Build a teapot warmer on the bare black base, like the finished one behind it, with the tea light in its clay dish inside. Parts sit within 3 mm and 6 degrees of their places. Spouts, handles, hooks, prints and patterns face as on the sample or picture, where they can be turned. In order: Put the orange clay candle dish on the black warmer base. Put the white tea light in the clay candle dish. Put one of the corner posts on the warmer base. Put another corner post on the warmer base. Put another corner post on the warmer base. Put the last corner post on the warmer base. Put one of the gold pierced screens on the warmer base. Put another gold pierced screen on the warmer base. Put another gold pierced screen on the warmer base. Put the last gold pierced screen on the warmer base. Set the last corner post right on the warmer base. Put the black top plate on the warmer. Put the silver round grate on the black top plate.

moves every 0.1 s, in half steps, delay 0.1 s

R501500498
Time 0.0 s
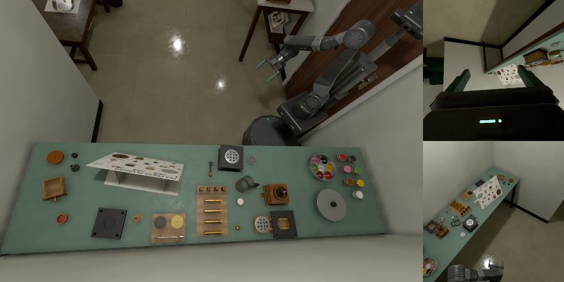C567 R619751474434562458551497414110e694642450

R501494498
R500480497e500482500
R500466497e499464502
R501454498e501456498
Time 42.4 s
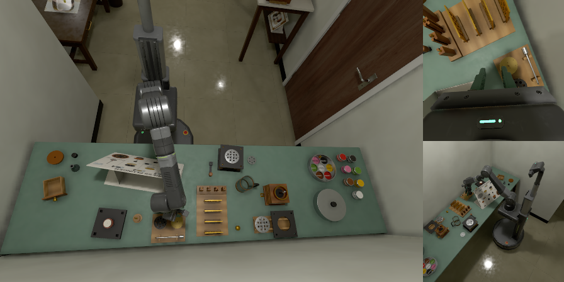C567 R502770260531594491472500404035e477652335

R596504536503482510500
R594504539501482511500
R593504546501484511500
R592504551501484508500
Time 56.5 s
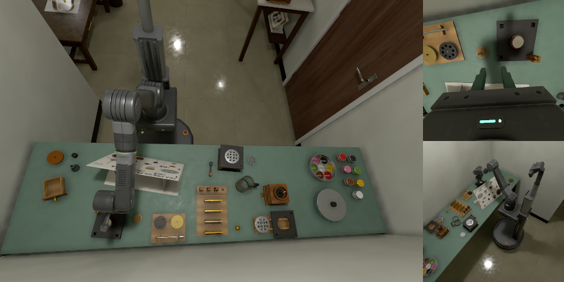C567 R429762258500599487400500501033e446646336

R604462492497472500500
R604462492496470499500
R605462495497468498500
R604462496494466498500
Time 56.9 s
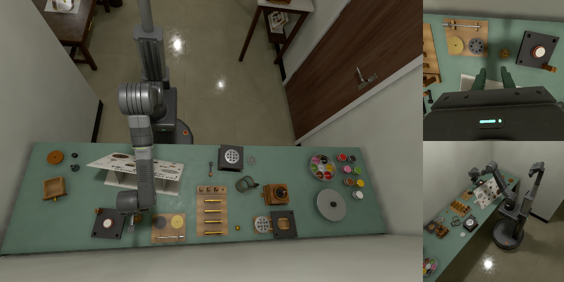C567 R453753257503599486402500479033e456643340

R604462499492464497500
R603462503494464495500
R601464507494464495500
R597466511492462494500
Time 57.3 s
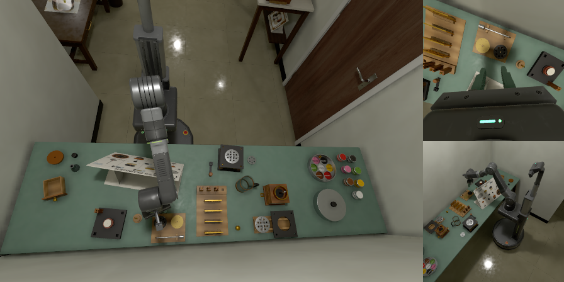C567 R479744257510598482413500450033e466640347

R592466518490462493500
R589466525490464493500
R588468533492464491500
R588470540492464491500
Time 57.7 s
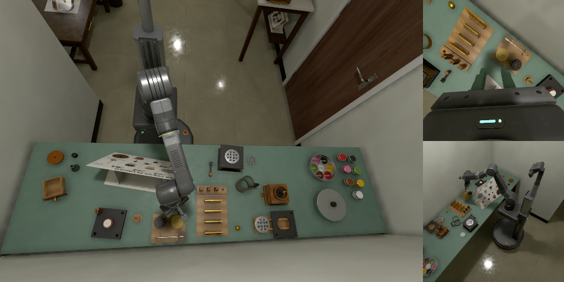C567 R497738261519596480429500430033e470637352

R585472547493464490500
R584480554493464490500
R581492559494464488500
R581512562495464486500
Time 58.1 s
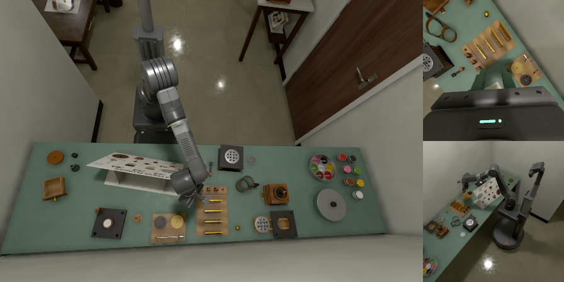C567 R516733272532593482451500413033e473634360

R578532562495466486500
R570556556495466486500
R561574549495466486500
R550586536497470488500
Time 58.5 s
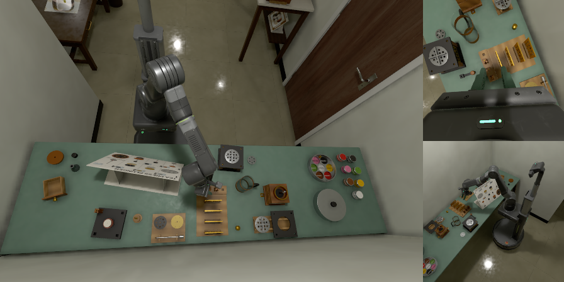C567 R533743284545589489476500403033e478634361

R544592528499472489500
R533592520500476490500
R525586514500482493500
R517568508499486494500
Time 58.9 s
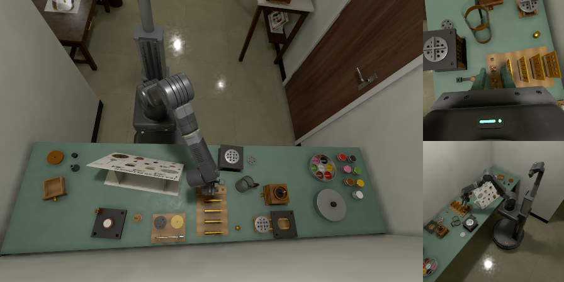C567 R543764290553585498496500400033e486643351

R511550506500490497500
R505528504
R503514502500498500500
hold
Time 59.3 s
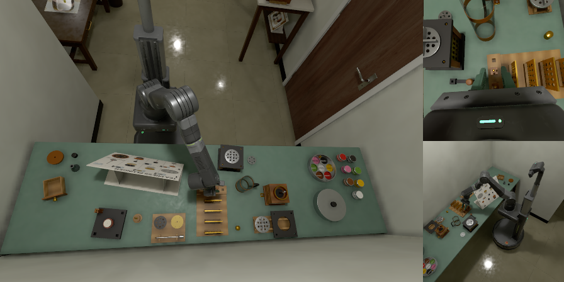C567 R545774291554584501502500400033e491650344

hold
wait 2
R496498502
R494498501
R494498501
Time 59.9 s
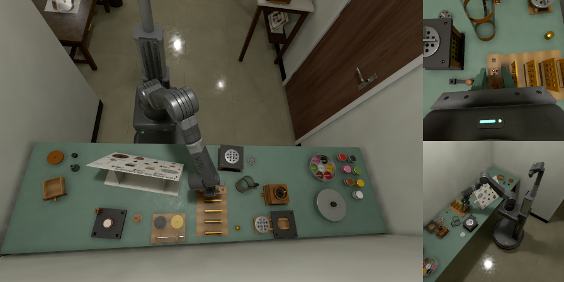C567 R545774291554584502502500400033e491651344

hold
hold
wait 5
R500508503
R502520504
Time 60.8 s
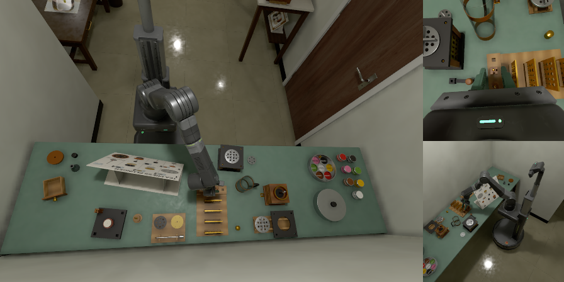C567 R545774291554584502502500400033e491651344

R506532502
R507540500
R506538502
R503530502
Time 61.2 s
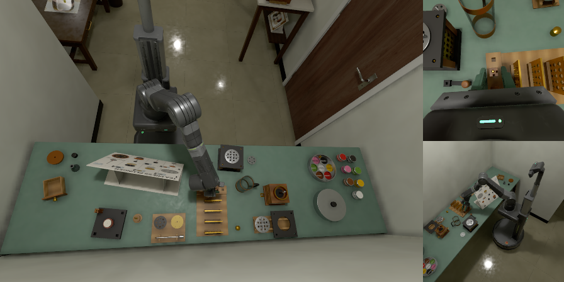C567 R547782291554584502503500400033e494655341

R502520501
R502510501
hold
R498500503
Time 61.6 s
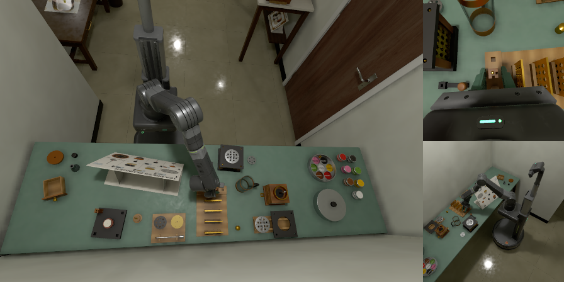C567 R547786291554584502503500400033e496658338

hold
R499498502
R499498502498500499466
hold
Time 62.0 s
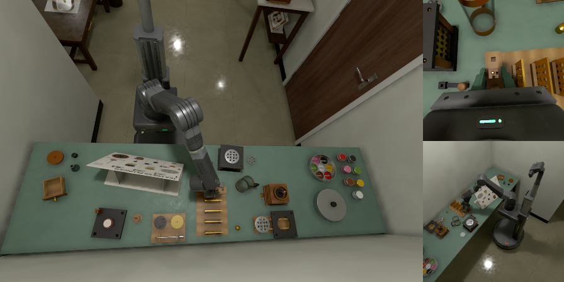C567 R547787291554584501502500400033e496658338

hold
hold
hold
R499492502
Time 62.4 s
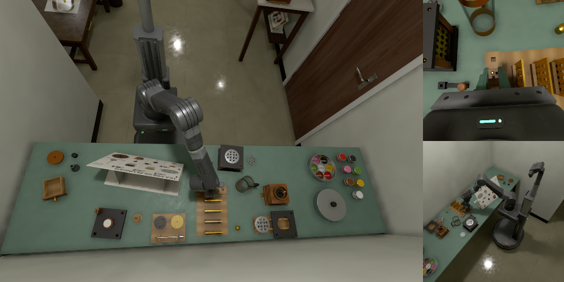C567 R547787291554584501502500400019e496658338

R499486502
R499478502
R497466500
R497448500500504500500
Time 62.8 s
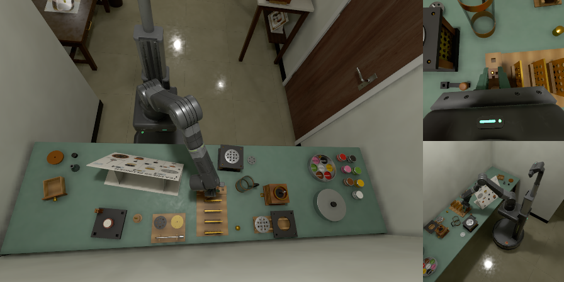C567 R547782291554584501502500400019e494656340

R496430499500508500500
R494412495500512500500
R491402488500516500500
R486396482500520500500
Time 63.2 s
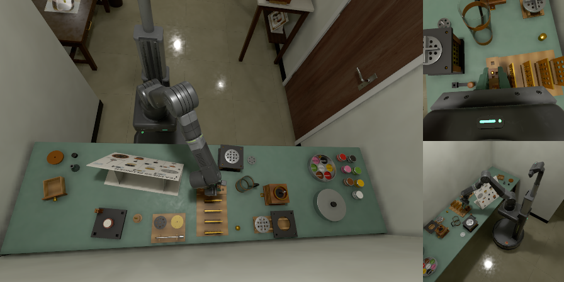C567 R546764289554584496493500400019e489645350

R478396473500524500500
R468402460500526500500
R457412447501528498500
R442430438500530500500
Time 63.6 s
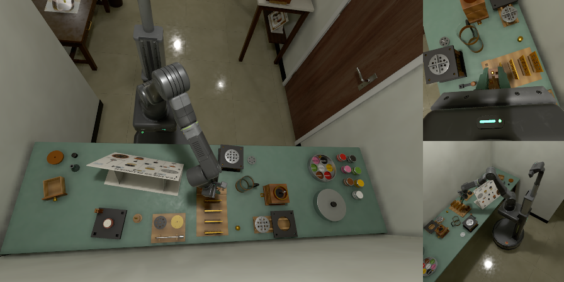C567 R541745282553584487476500403019e482638357

R430448431500530500500
R421470429500532500500
R412490430498534499500
R407508437497536500500
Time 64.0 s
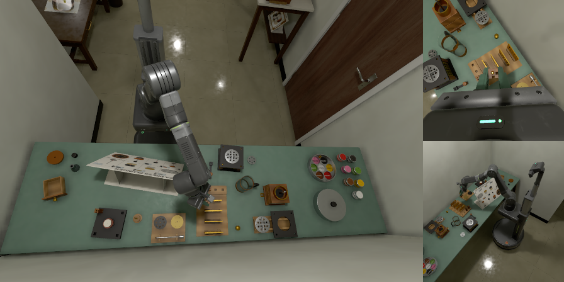C567 R525735266548584475453501411019e475636357

R403518443499536502500
R401526452500536500500
R398534459500536500500
R396538465499536502500
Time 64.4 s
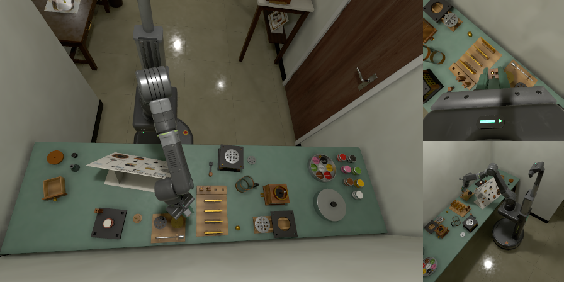C567 R504740253540584463431501428019e469637352

R398540469499538502500
R399544473500536500500
R397546477500536500500
R397546477499536502500
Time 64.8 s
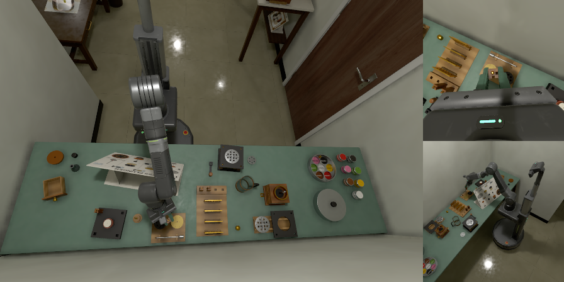C567 R481750246528584453414501450019e464640346

R397546479499534502500
R399546481500532500500
R399546481500532500500
R399546478499530502500
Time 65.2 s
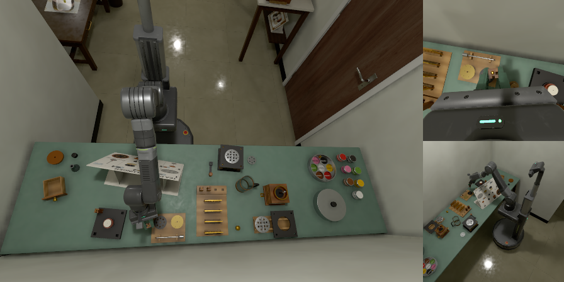C567 R458760241515584448404501474019e458645338

R400544476499528502500
R400542476500528500500
R400542476500526500500
R404540474499520502500
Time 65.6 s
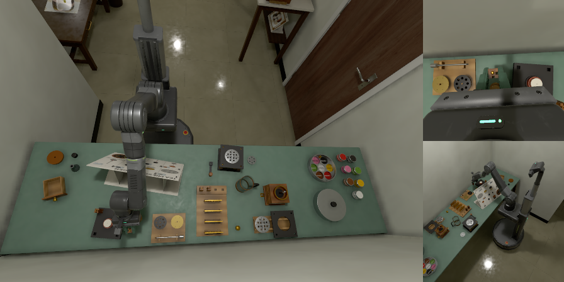C567 R435771235503584446400501495019e450652329

R413538476499516502500
R429532481500514500500
R450526487500510500500
R473516492
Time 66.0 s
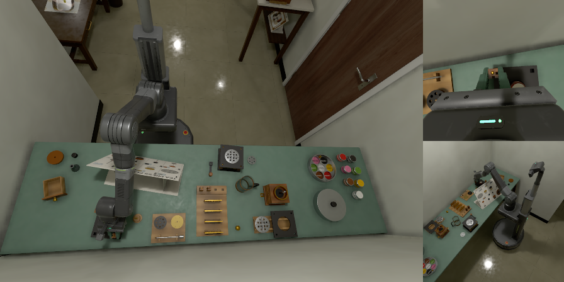C567 R417780229496584446400501508019e441663321

R491508498
R499502502
R500500503500502500500
hold
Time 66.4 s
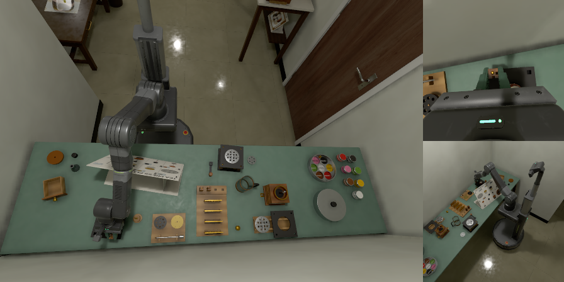C567 R415781229496584446400500508019e440664320

R502498501
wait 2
R503498502
R504498501
hold
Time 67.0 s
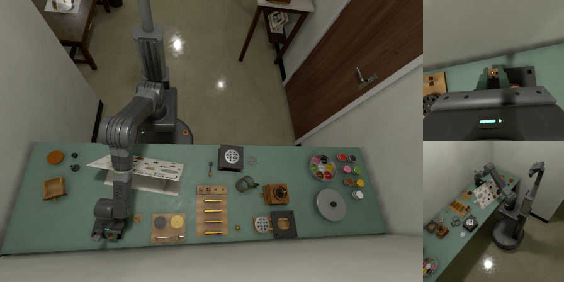C567 R415781229496584446400500509019e440664320

hold
R500498503
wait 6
R500502503
R500508503
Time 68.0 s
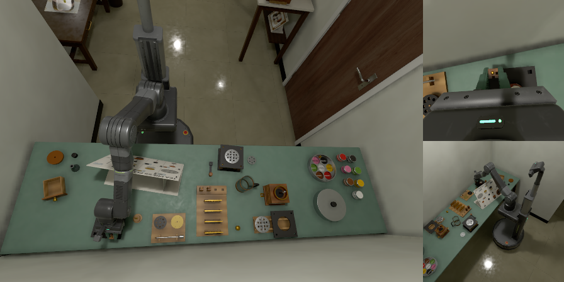C567 R416781229496584446400500509019e440664320

R502512501
R502512501
R502512501
R500512503
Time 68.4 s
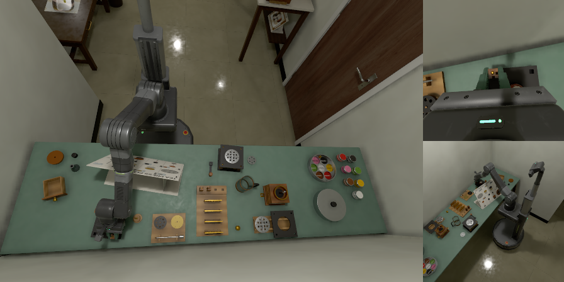C567 R416784229496584446400500509019e440666319

R500516503
R500518500
R500520500
R501520498
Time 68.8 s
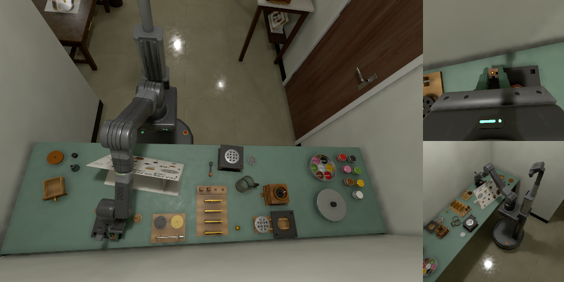C567 R416786229495584446400500509019e440667318

hold
R500514500
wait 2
R502506501
R502500501500498500514
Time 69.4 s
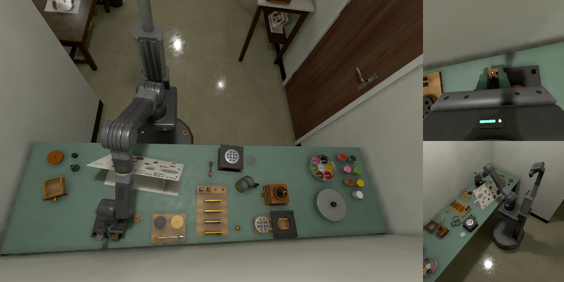C567 R416787228495584445400500509019e440668317

R500498503
hold
hold
hold
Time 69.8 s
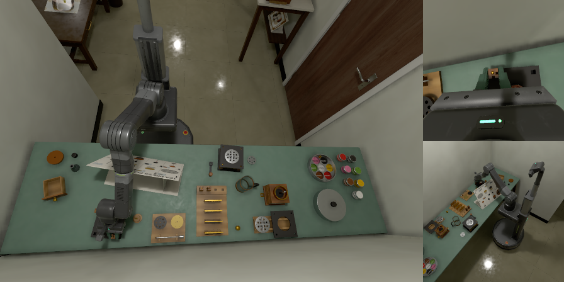C567 R416787228496584445400500508031e440667318

hold
R502498501
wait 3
R500492503
R500486503
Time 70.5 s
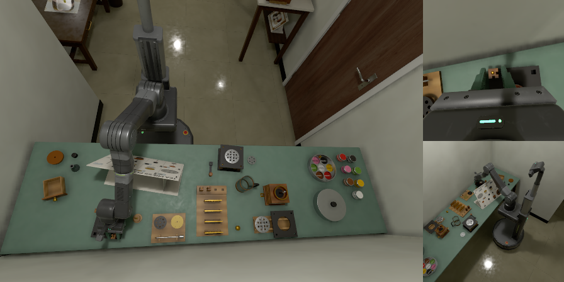C567 R416786228496584446400500508033e440667317

R502474501
R502464501
R503454502
R509450502
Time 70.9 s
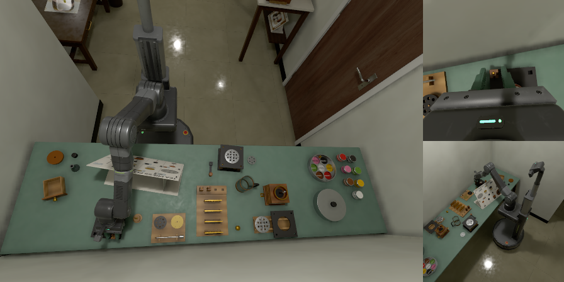C567 R416780228496584445400500508033e440664320

R527448501
R549448502
R569440502
R579436505503500500500
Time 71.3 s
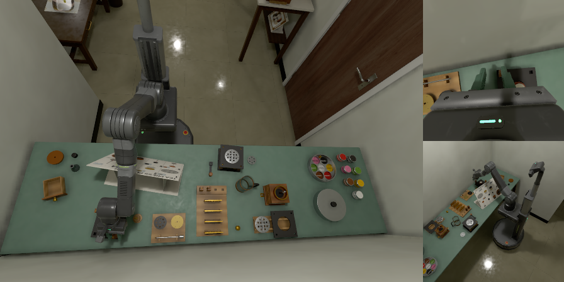C567 R426767229496584445400500508033e447655327

R585434507
R590436508
R593440513
R595444517
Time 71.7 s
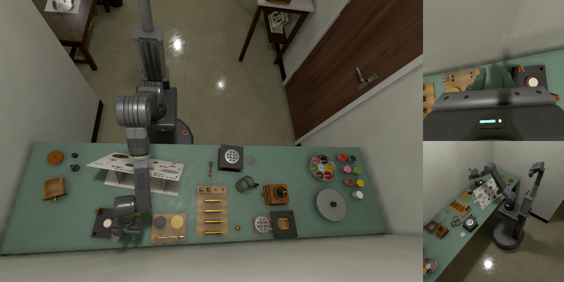C567 R443754230496584446400500508033e454649333

R597448521500498500500
R597454524
R598462530498498499500
R599468535498496499500
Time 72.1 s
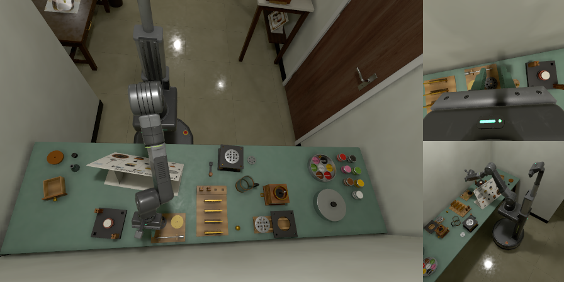C567 R468743236496584446400500507033e466642344

R600476541497496500500
R599484545497496500500
R598494550
R594504555498496499500
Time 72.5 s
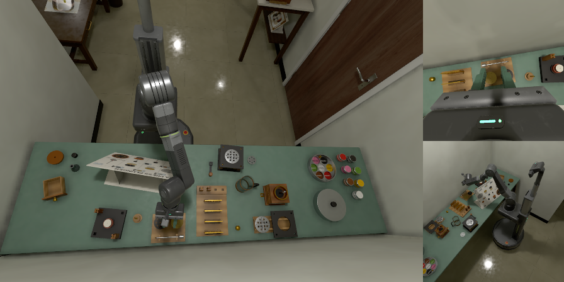C567 R490739245497583445400500505033e474638351

R589514561496496499500
R586522566496496499500
R579532568496496499500
R573540569496496499500
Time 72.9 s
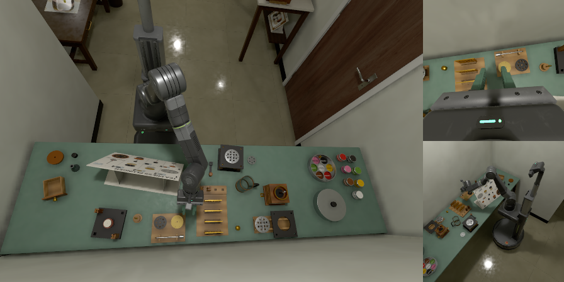C567 R507743258498582442400500502033e480637356

R566548571496496499500
R562554573
R556558571498498499500
R552562570497498498500
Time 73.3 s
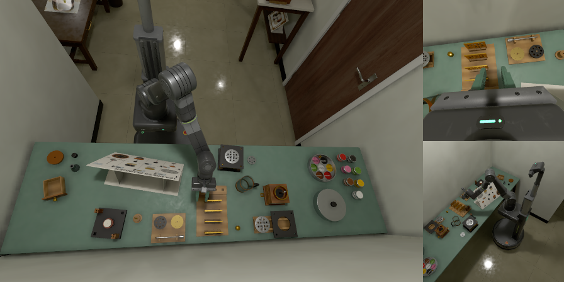C567 R523755273500580440400499500033e488639358

R546564568497498498500
R538562562498498499500
R528552549498498499500
R519540535
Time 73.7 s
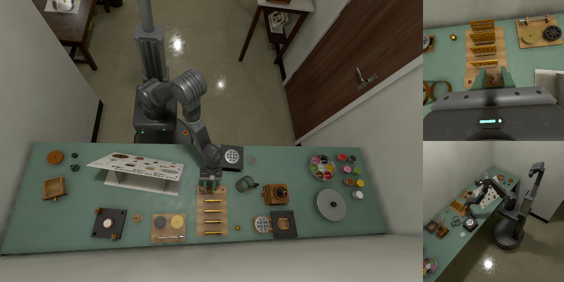C567 R533769288501578438400500498033e497645357

R508526519
R502514507
hold
hold
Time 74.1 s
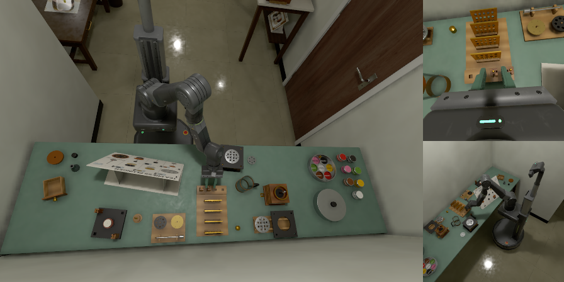C567 R535774291501578438400500498033e501648356

hold
hold
hold
R496498502
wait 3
